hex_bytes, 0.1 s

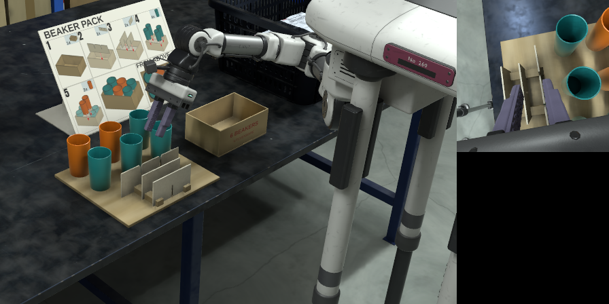R -116 896 1550, -35 86 -38, -76 -1 65, 27. Camera 1842, 3 52 85, 100 -6 0

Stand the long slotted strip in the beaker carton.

7B4830836800800800C13
